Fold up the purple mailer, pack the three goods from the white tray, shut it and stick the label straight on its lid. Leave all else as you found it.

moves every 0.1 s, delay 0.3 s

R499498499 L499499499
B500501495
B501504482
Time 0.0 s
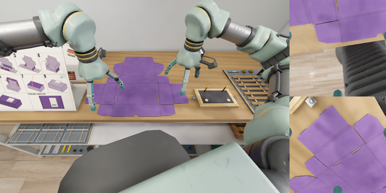C551 R543589347500600500406500466142t500418647i571541647m429541647e607548323 L458586327500600500594500534142t500582647i571459647m429459647e400527287 E480550

R500499498 L500499498 B502509464
B503512448
B503515438
B504516433
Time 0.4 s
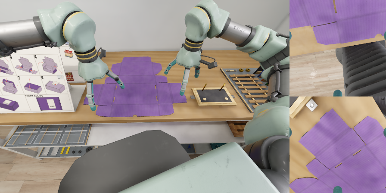C551 R543589347500600499406500466142t500418647i571541647m429541647e606548323 L458586327500600500594500534142t500582647i571459647m429459647e399527287 E480550

B504516433
B504514439
B503511451
B502507467
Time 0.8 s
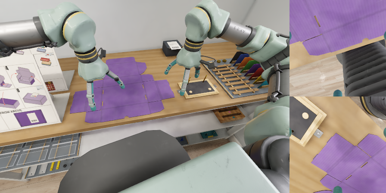C551 R543589347500600500406500466142t500418647i571541647m429541647e605548326 L458586327500600500594500534142t500582647i571459647m429459647e399527285 E480550

B500503485
hold
hold
hold
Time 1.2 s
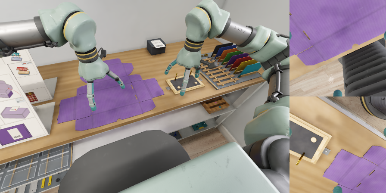C551 R543589347500600500406500466142t500418647i571541647m429541647e607548324 L458586327500600500594500534142t500582647i571459647m429459647e400527287 E480550

hold
E502499
E519493
E545483
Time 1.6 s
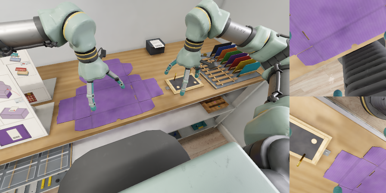C551 R543589347500600500406500466142t500418647i571541647m429541647e607548323 L458586327500600500594500534142t500582647i571459647m429459647e400527288 E480550

E570473
E577470
E560477
hold
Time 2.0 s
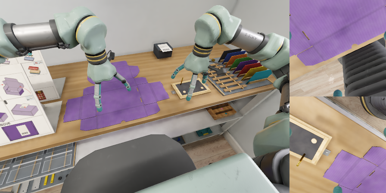C549 R554590342500600500403500475142t500418647i571541647m429541647e615548312 L468587330500600500597500525142t500582647i571459647m429459647e406528297 E486548

hold
hold
hold
hold
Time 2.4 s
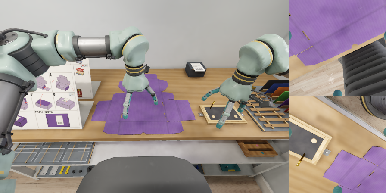C543 R580592324500600500400500499142t500418647i571541647m429541647e632551281 L494589334500600500600500501142t500582647i571459647m429459647e426530317 E500543

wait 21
L500499498500500499500
L502500497499499498500
L504500495498499497500e501503501
L506501494497498495500e499501500
L507501493496498494500e498502500
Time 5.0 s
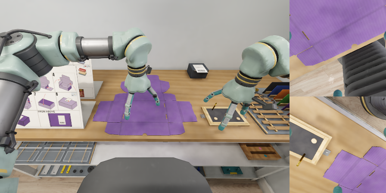C543 R581592324500600500400500500142t500418647i571541647m429541647e632551280 L494589334500600500600500500142t500582647i571459647m429459647e426530317 E500543

L509502491494497492500e497503500
L512502489493496491500e497506501
L514501488492494489500e496507501
L517500487491493488500e495508501
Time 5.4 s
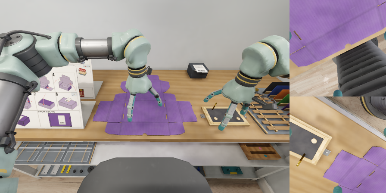C543 R581592324500600500400500500142t500418647i571541647m429541647e632551280 L498590332507600495600493503142t500582647i571459647m429459647e425531317 E500543

L518498487490492486500e493508500
L520496486488491485500e493509500
L522494486487490484500e493510500
L525491486485488483500e493509500
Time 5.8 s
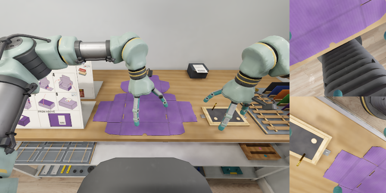C543 R581592324500600500400500500142t500418647i571541647m429541647e632551280 L503591328520597486598482511142t500582647i571459647m429459647e424532317 E500543

L526488487484486482500e492511500
L527484489482483481500e491512500
L527480491480481481500e491514500
L527475496478479480500e490512499
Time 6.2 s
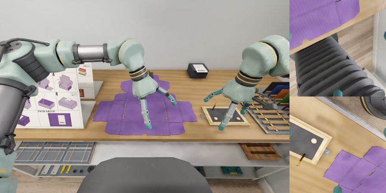C543 R581591324500600500400500500142t500418647i571541647m429541647e633551280 L512588323541588475590466528142t500582647i571459647m429459647e421535317 E500543

L526472501476477480500e490514499
L524470508474475480500e488514498
L521468514472474480500e488515498
L517467522470472480500e489515498
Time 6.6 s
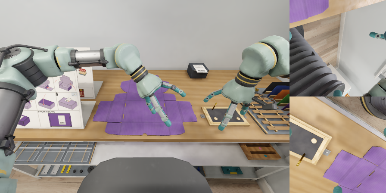C543 R581592324500600500400500500142t500418647i571541647m429541647e633551280 L523581320566568468571458557142t500582647i571459647m429459647e418538317 E500543

L512468530468470481500e487515497
L507470538467468481500e488516497
L500475546465466482500e489516497
L492482553463465483500e487518496
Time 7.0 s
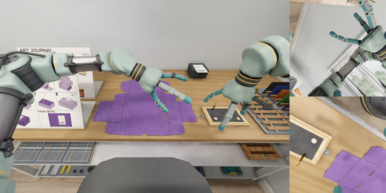C543 R581592324500600500400500500142t500418647i571541647m429541647e633551280 L532569327589539475537471588142t500582647i571459647m429459647e414542316 E500543

L484490558462464484500e488518496
L477499561461464485500
L470507562461463486500
L466514560463464488500e491510496
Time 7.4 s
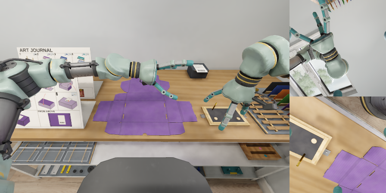C543 R581592324500600500400500500142t500418647i571541647m429541647e633551280 L532560345599514504494511599142t500582647i571459647m429459647e410547315 E500543

L464516554468465491500e494505497
L467514547473468496500e500499500
L472507540479472500500e505489502
L478499533484476504500e511479504
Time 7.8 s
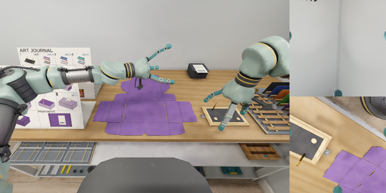C543 R581592324500600500400500500142t500418647i571541647m429541647e633551280 L522563368590509543460557572142t500582647i571459647m429459647e405551313 E500543

L483495526488480508500e515475505
L486491520490482511500e516470504
L488492514490484514500e519468504
L489496509490486516500e523467504
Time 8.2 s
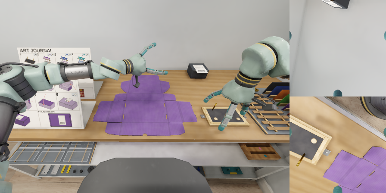C543 R581592324500600500400500500142t500418647i571541647m429541647e633551280 L511566383571523566441572538142t500582647i571459647m429459647e406548313 E500543

L490501505489487519500e526470504
L490505502489489522500e529473504
L490507498489490525500e532475504
L490508494488492527500e535476504
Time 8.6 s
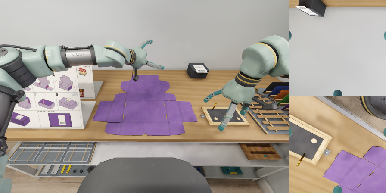C543 R581592324500600500400500500142t500418647i571541647m429541647e633551280 L507565389552543574424563517142t500582647i571459647m429459647e412538314 E500543

L490507489488494527500e537477503
L491505485487496527500e537478501
L491503481487498527500e536480500
L492499479487499526500e536482499
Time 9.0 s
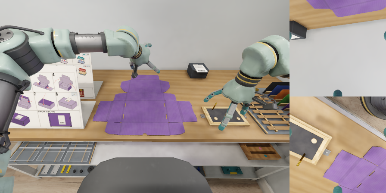C543 R581592324500600500400500500142t500418647i571541647m429541647e633551280 L503569389527565571408538500142t500582647i571459647m429459647e422528315 E500543

L491497477487500525500e533485499
L489498477486500522500e529490499
L486499479486500519500e523495500
L482502483486499515500e516501501
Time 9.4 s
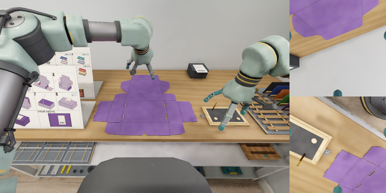C543 R581592324500600500400500500142t500418647i571541647m429541647e632551280 L499571382501580560400506494142t500582647i571459647m429459647e434520315 E500543

L478505487487497512500e509508504
L474510491488495508500e502515507
L471514494489493506500e496522509
L468517497490491503500e491525509
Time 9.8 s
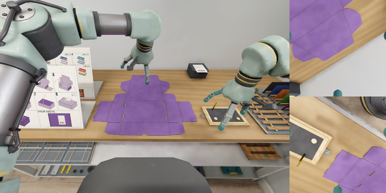C543 R581592324500600500400500500142t500418647i571541647m429541647e632551280 L492571375480588544402480495142t500582647i571459647m429459647e442517315 E500543

L467518498491491502500e488526508
L468518499493491501500e487525507
L471517499494492501500e488524506
L474515499495493501500e491522506
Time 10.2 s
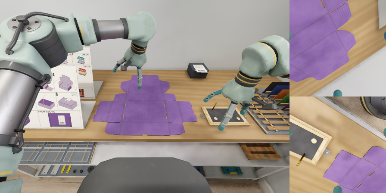C543 R581592324500600500400500500142t500418647i571541647m429541647e632551280 L483577373473591531404475490142t500582647i571459647m429459647e440522317 E500543

L478513498495494501500e492519504
L482511498496496501500e494516503
L487507498497497501500e497512502
L492504499
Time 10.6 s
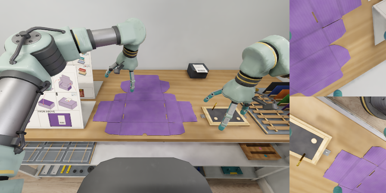C543 R581592324500600500400500500142t500418647i571541647m429541647e633551280 L473583373469593521405472483142t500582647i571459647m429459647e434530318 E500543

hold
hold
hold
hold
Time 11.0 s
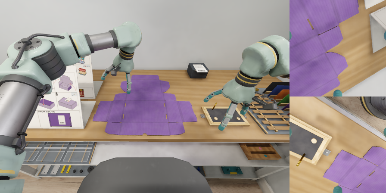C543 R581592324500600500400500500142t500418647i571541647m429541647e633551280 L469586372467593517406471481142t500582647i571459647m429459647e432534319 E500543

hold
L498498497
hold
hold
L499498498
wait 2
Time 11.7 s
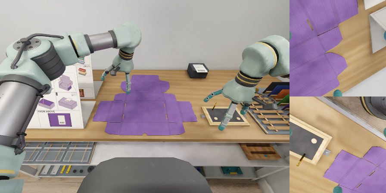C543 R581592324500600500400500500142t500418647i571541647m429541647e632551280 L469586372467593517406471481142t500582647i571459647m429459647e432534319 E500543

R499498499t500503500i497499500m503498500 L483502511t500497500i497502500m503502500
R499497499t500512500i490494500m510494500 L467505522t500488500i490506500m510506500
R499496499i490494500m510494500 L454508531500499499500t500488500i490506500m510506500
R498495499t500510499i491495499m509495499 L453508532t500490500i491505500m509505500
R499495499t500506499i491495499m509495499 L453508532t500494500i491505500m509505500
Rt500505500i490494500m510495500 L456507530t500495500i490505500m510505500
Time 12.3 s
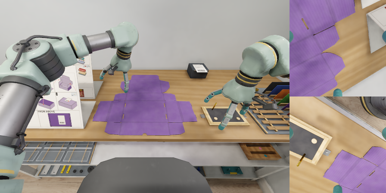C543 R581591324500600500400500500131t500426647i564537647m436537647e632550280 L462587377467593517406471481132t500574647i564463647m436463647e428537319 E500543

R500497498t500505500i490494500m511494500 L469505520t500495500i490505500m510505500
Rt500507500i489494500m511494500 Lt500494500i491506500m509506500
Rt500508500i490494500m510494500 Lt500493500i491506500m509506500
Rt500509500i490494499m510494498 L499498498t500492500i490506500m510506500
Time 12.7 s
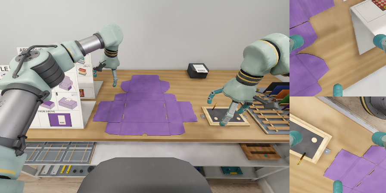C543 R581590324500600500400500500111t500434646i554531646m446531646e633550280 L448590387468593516406471480111t500566647i554469647m446469647e427542319 E500543

Rt500509500i490494494m510494494 L499498498t500492500i491505499m509505499
Rt500509500i490494491m510494491 Lt500491500i496502500m504502500
Rt500508500i489494488m510494488 Lt500491500i497502499m503502499
R498498499t500512495i496497494m504497494 Lt500491498
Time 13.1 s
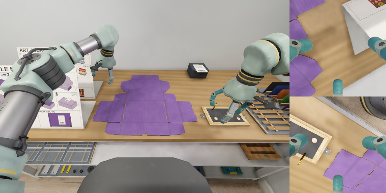C543 R581590324500600500400500500085t500443646i542524646m459524646e633550280 L444591390468593517406471480088t500557647i543475647m457475647e427544320 E500543

R498497498t500512491i496498495m503498495 Lt500496499i491505498m509505498
Rt500511489 Lt500498500i499500500m501500500
Rt500509493i497499498m503498498 Lt500499500i501499500m499499500
Rt500508500i491495496m509495496
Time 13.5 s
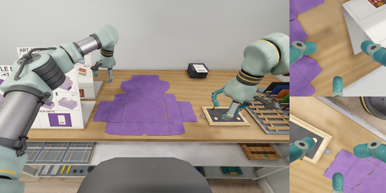C543 R581590324500600500400500500058t500455645i529517635m471517634e633550280 L444591390468593517406471480073t500546647i538478646m462478646e426544320 E500543

Rt500499501i501500500m500500501
Rt500500497i501500500m499501500
Rt500498497i504502501m496503501
R498499499500499500500t500501497
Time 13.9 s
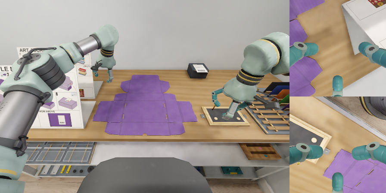C543 R581590324500600500400500500040t500470637i523514631m477513631e633550280 L444591390468593517406471480069t500543646i536479646m464479646e426544320 E500543

R497499500500498501500t500500499m499501501
R495500500500496502500
R493501501500495503500
R490502501500493504500e498500503
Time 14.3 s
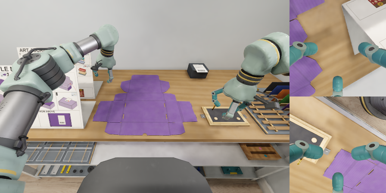C543 R581590324500600500400500500046t500468634i526515632m473516632e632550280 L444591390468593517406471480070t500543646i537479646m463479646e426544320 E500543

R488502501500492505500
R486502501501490506500
R484502502501489507500e497503505
R481503502501488508500e497502505
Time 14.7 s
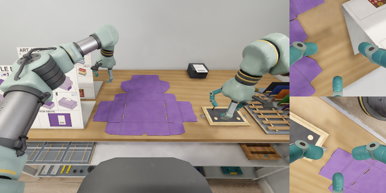C543 R579590324496600499400496494047t500468633i527515632m473516633e632550280 L444590390468593517406471480070t500543646i537479646m463479646e426543320 E500543

R478503502501487510500e497501505 Le503500500
R475504502502486511500e497504505
R472502502502485513500e497504505 Le504502501
R470501502503484514500e496504506
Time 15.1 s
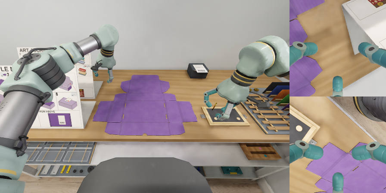C543 R573592325488599499403488481047t500468633i527515632m473516633e632551281 L444591390468593517406471480070t500543646i537479646m463479646e426544320 E500543

R467501501503484516500e496505505
R465499501504485517500e496506506
R463496502504486519500e496505506 Le504503501
R461493502505487521500e496505507
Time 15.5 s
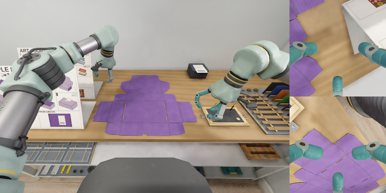C543 R563594326474596498411475463047t500468633i527515632m473516633e631552283 L444591390468593517406471480070t500543646i537479646m463479646e426544320 E500543

R459491503505488523500e496505507
R458488504506489524500e495507507
R458485506507491525500e494507508
R458482508508493526500e495506507
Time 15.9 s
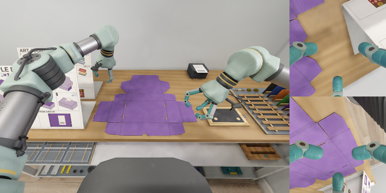C543 R548592327451587495429457444047t500468633i527515632m473516633e629554285 L444591390468593517406471480070t500543646i537479646m463479646e426544320 E500543

R460478510508496527500e495506507
R462475514508499527500e494507507
R465473518509503527500e493509508
R469472523509506526500e493508508
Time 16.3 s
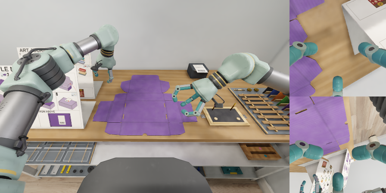C543 R534588329430571494449444434047t500468633i527515632m473516633e628555286 L444591390468593517406471480070t500543646i537479646m463479646e426544320 E500543

R474474527508510525500e495509506
R480474533508513524500e495510506
R486476539507517523500e493511507
R493482544506520520500e493512507
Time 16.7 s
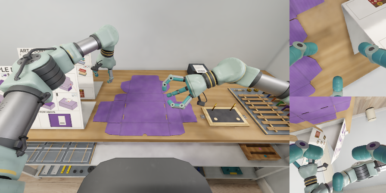C543 R521578336411545502468438429047t500468633i527515632m473516633e626557288 L444591390468593517406471480070t500543646i537479646m463479646e426544320 E500543

R499486548505523517500e493510507
R506494550504526513500e493511507
R513502552502528510500e493510507
R520511552500530506500
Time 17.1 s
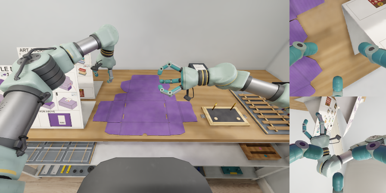C543 R515569350404517522472436429047t500468633i527515632m473516633e625560290 L444591390468593517406471480070t500543646i537479646m463479646e426544319 E500543

R526519551498531502500
R530526548495532499500e492511507
R532529545493531497500e490513508
R530526540490528498500e488512510
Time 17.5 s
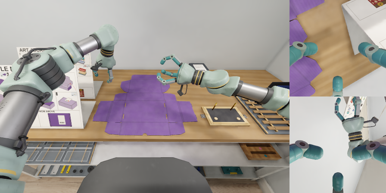C543 R519568370415504552459433438047t500468633i527515632m473516633e623562292 L444590390468593517406471480070t500543646i537479646m463479646e426543319 E500543

R524516534488524500500e486510512
R515505528486519505500e483511514
R506496523484515508500e481511515
R499491519483511512500e480511515
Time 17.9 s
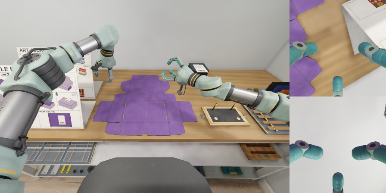C543 R531579388440511579439430463047t500468633i527515632m473516633e620567295 L444591390468593517406471480070t500543646i537479646m463479646e426543319 E500543

R494490514483507513500e480509515
R491492510483505514500e480510514
R489493506482502513500e481508513
R488496503482501511500e480508513
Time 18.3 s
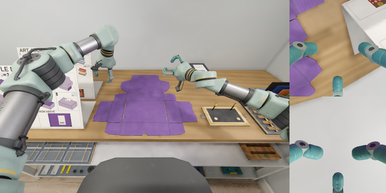C543 R536580398456523587442419492047t500468633i527515632m473516633e613571300 L444591390468593517406471480070t500543646i537479646m463479646e426544319 E500543

R489499500481499508500e481506512
R493506499481499502500e480503513
R498512497481497494500e481498513
R503517495482496487500e481496513
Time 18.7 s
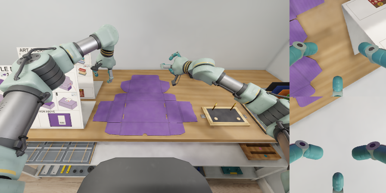C543 R532578401454534582453412510047t500468633i527515632m473516633e608573303 L444591390468593517406471480070t500543646i537479646m463479646e426543319 E500543

R508518493484495483500e483493512
R510517491486494482500e484493511
R511515489487493482500e485493510
R511513488488492483500e485493510
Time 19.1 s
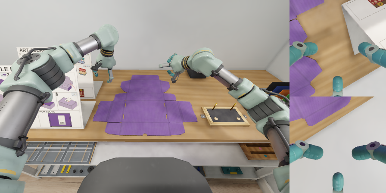C543 R531583400454553571450418529047t500468633i527515632m473516633e602573307 L444591390468593517406471480070t500543646i537479646m463479646e426543319 E500543

R510510487488491484500e486494508
R509508487489491485500e485493509
R509506486490490486500e486492509
R508504486491490487500e487492508
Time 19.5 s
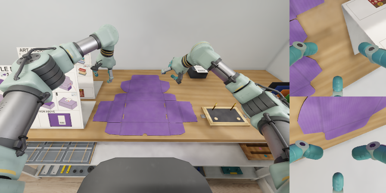C543 R536590396462573557431437536047t500468633i527515632m473516633e598571310 L444591390468593517406471480070t500543646i537479646m463479646e426543319 E500543

R508502487491489488500e488493506
R507501487492490490500e488493507
R507500488493490491500e489495506
R506499489494490492500e489495506
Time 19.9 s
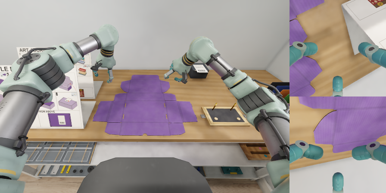C543 R539593391470586542417455533047t500468633i527515632m473516633e595568312 L444591390468593517406471480070t500543646i537479646m463479646e426543319 E500543

R506498490494491492500e489496505
R505498491495492493500e490495505
R504498492496493494500e491497504
R503498494497493495500e491497504
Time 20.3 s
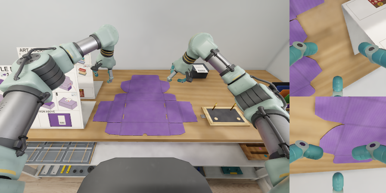C543 R542594387477593530408469524047t500468633i527515632m473516633e591566314 L444591390468593517406471480070t500543646i537479646m463479646e426543319 E500543

R503498495497494496500e492498503
R502497495498495497500e494497503
R502498496498497498500e495498502
R501497497e495499502
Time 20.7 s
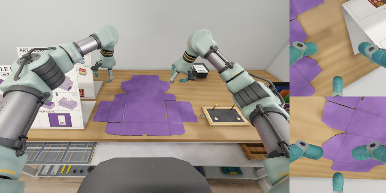C543 R544594385481595524405476518047t500468633i527515632m473516633e590565315 L444591390468593517406471480070t500543646i537479646m463479646e426543319 E500543

hold
hold
hold
hold
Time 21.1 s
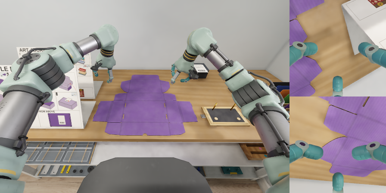C543 R545594383482596520403479514047t500468633i527515632m473516633e589563315 L444591390468593517406471480070t500543646i537479646m463479646e426543319 E500543

hold
R500499498
hold
R501498498
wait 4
R500503499e496505501 L500502498e504507501
